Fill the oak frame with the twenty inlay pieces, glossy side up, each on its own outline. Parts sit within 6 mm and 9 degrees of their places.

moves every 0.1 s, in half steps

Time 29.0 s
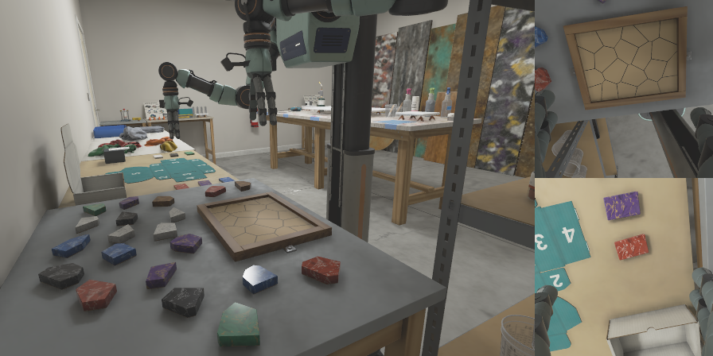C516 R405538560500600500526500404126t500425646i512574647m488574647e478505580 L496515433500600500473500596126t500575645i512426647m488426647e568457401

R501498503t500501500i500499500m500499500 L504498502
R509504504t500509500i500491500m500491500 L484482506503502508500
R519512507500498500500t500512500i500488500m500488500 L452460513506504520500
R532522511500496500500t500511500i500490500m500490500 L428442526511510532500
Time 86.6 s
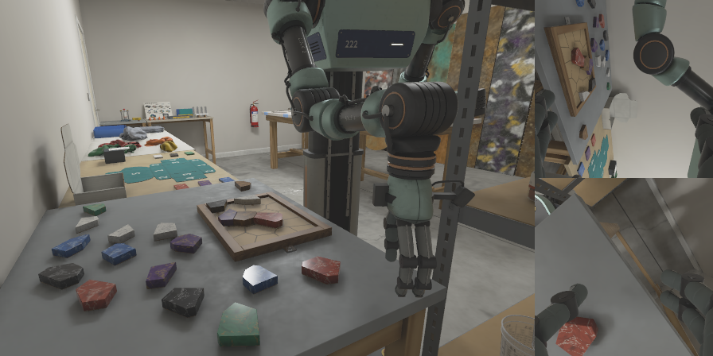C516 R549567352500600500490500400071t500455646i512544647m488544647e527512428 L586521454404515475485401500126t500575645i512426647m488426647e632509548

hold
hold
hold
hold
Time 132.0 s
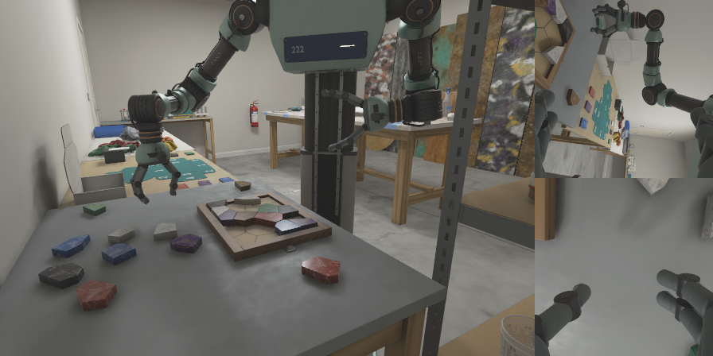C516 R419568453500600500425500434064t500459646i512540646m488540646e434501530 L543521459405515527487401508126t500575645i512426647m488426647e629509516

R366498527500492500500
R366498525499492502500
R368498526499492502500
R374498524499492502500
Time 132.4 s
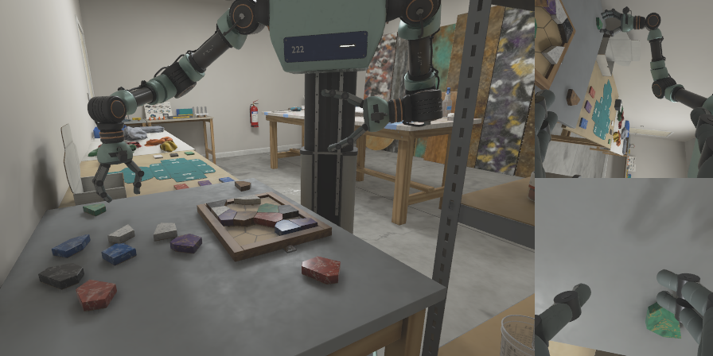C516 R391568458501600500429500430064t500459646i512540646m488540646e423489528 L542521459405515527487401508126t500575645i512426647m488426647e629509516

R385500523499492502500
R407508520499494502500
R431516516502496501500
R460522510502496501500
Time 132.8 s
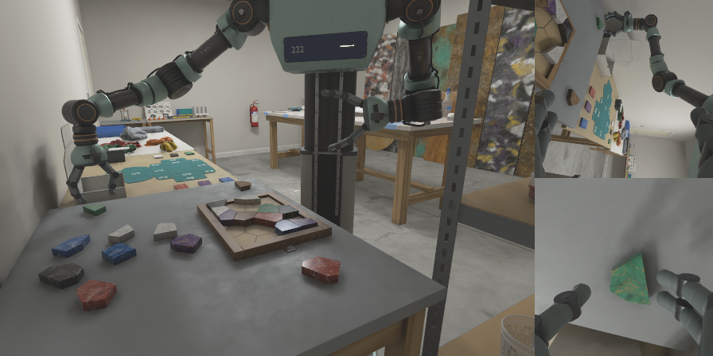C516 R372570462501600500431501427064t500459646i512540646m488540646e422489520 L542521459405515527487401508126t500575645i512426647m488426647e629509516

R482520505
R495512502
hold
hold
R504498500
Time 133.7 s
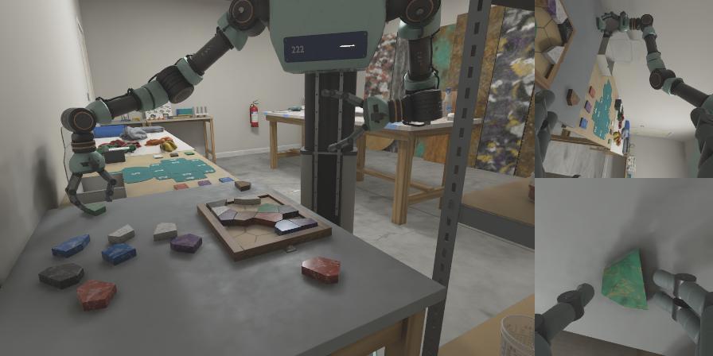C516 R371576462501600500432501427056t500463646i512536647m488536646e424493516 L542521459405515527487401508126t500575645i512426647m488426647e629509516

R504518500t500505500i500495500m500495500
R502506501499500502500t500505500i500495500m500495500
Rt500505500i500495500m500495500
Rt500506500i500495500m500495500
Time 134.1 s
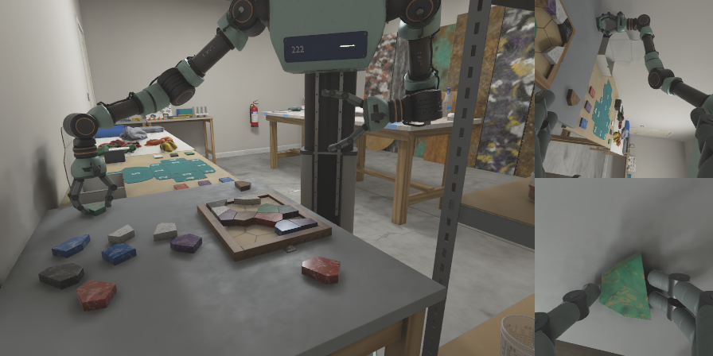C516 R371578462500600500432500427045t500468646i512530647m488531647e425495515 L542521459405515527487401508126t500575645i512426647m488426647e629509516

Rt500506500i500495500m500495500
Rt500500499i500495500m500501500
Rt500503499i500499500m500498500
Rt500507498i500497499m500495499
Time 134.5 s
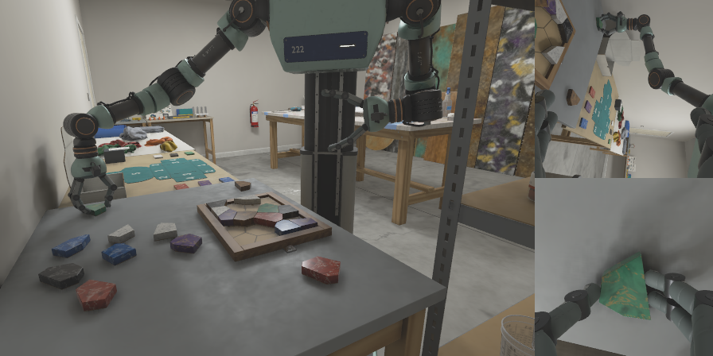C516 R371578462500600500432500427043t500469646i512527647m488531647e425494515 L542521459405515527487401508126t500575645i512426647m488426647e629509516

R502496501t500512497i500495498m500492498
R502486501t500512497i500493498m500491498
R502474501
R502456501
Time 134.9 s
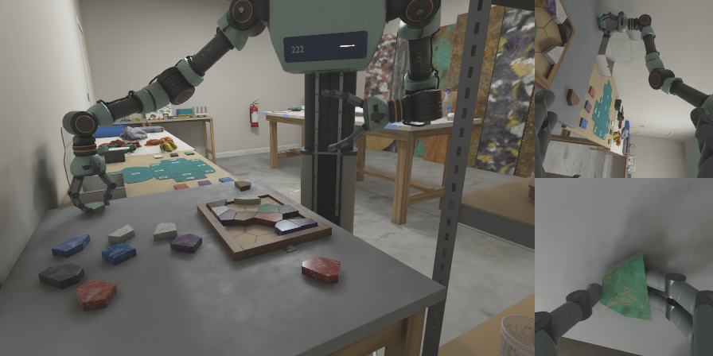C516 R371576462500600500432500427040t500471645i512527646m488530647e424493516 L542521459405515527487401508126t500575645i512426647m488426647e629509516

R502446501i500493498
R502452501
R504468502
R504482500
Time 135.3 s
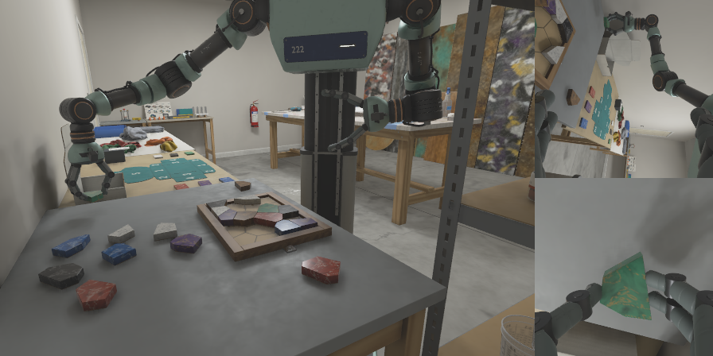C516 R371568462500600500432500427040t500471645i512527646m488530647e421488520 L542521459405515527487401508126t500575645i512426647m488426647e629509516

hold
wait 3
R502496501
hold
R504494502
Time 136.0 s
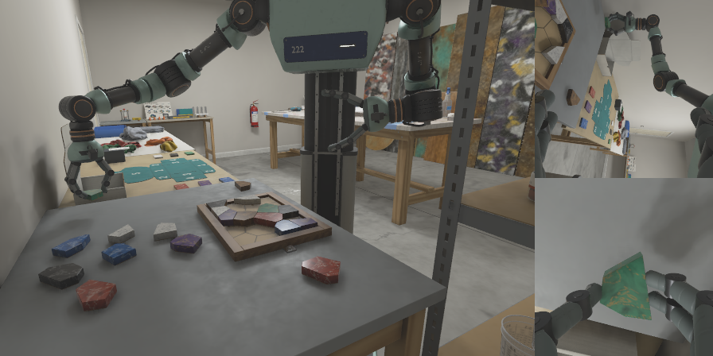C516 R371567462500600500432500427040t500471645i512527646m488530647e421488521 L542521459405515527487401508126t500575645i512426647m488426647e629509516

hold
hold
hold
B498502504
R503498499 B494506517
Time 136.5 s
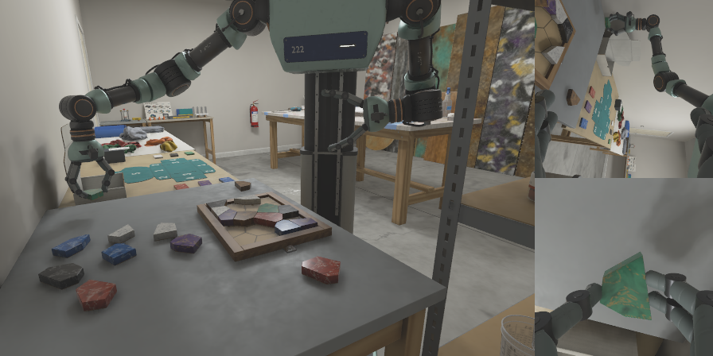C516 R371567462500600500432500426040t500471645i512527646m488530647e421487521 L543521459405515527487401508126t500575645i512426647m488426647e629509517

B487512535
B481518551
B476522560
B474523566
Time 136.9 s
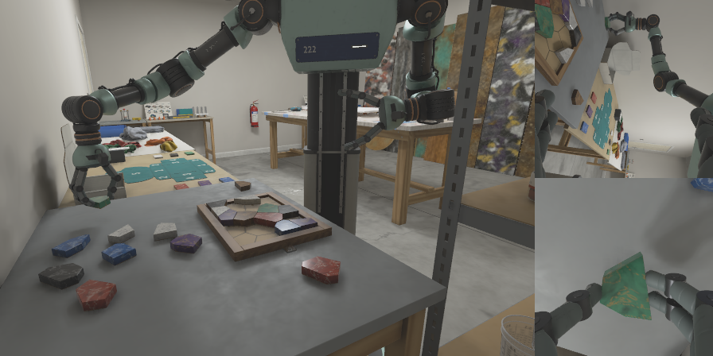C516 R387567443500600500442500418040t500471645i512527646m488530647e429487509 L557521464402515514486401506126t500575645i512426647m488426647e637508532

B475522565
B478520559
B484515544
B490509527
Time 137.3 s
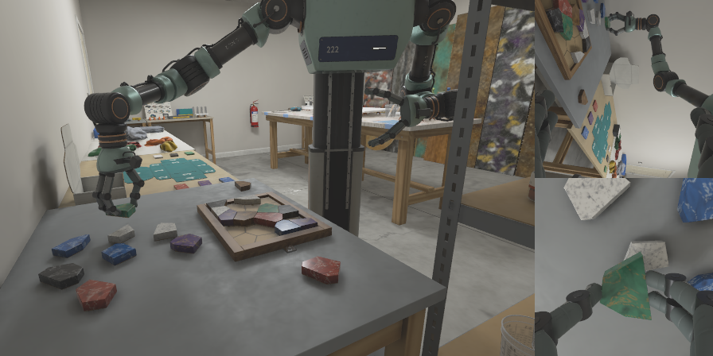C516 R412566425500600500457500410040t500471645i512527646m488530647e441488495 L576521473401514497485401503126t500575645i512426647m488426647e641509553

R496502498
hold
hold
hold
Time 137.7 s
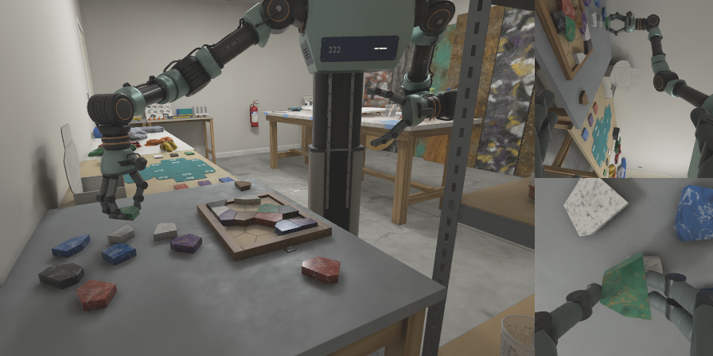C516 R413567423500600500459500409040t500471645i512527646m488530647e442488494 L577521474401515496485401503126t500575645i512426647m488426647e642509555

hold
hold
R516494503500504500500
R529498500500510500500
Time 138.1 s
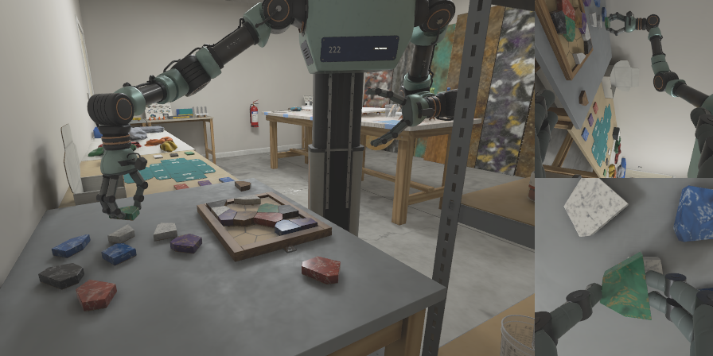C516 R414566423500600500458500409040t500471645i512527646m488530647e442488494 L577521474401515496485401503126t500575645i512426647m488426647e642509555

R546500497500516500500
R562498496500522500500
R586496496500530500500
R602496495500536500500
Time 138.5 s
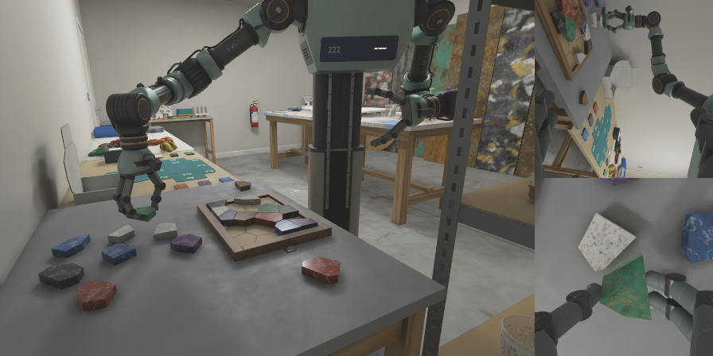C516 R427567422500600500444500417040t500471645i512527646m488530647e443489497 L577521474401515496485401503126t500575645i512426647m488426647e642509555

R613498494500538500500
R621498493500542500500
R626498491500544500500
R621498491500544500500
